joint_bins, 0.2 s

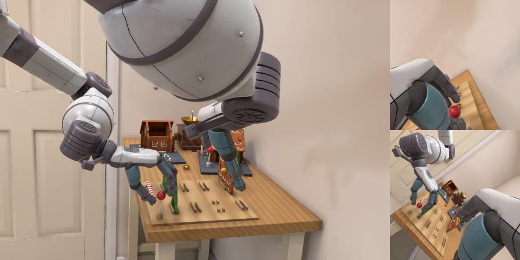R joints -38 114 36 108 -11 37 61, 635 -260 259, 33 34 -88, -12 94 32, 119, tips 21 -14 152, 30 130 154, 6 130 155. L joints 76 35 -101 128 -15 -93 98, 560 -5 83, 46 -1 -89, -89 2 -46, 33, tips 22 -31 153, 30 -84 155, 6 -85 154. Torso joints 502. Base. Camera 371 -930 480, 28 93 -22, 96 -27 6

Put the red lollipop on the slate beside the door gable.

128 128 128 128 128 128 128 255 128 128 128 128 128 128 128 128 128 128 128 128 128 128 128 128 49 128 128 128 128 130 128 128 130 128 128 128 128 128
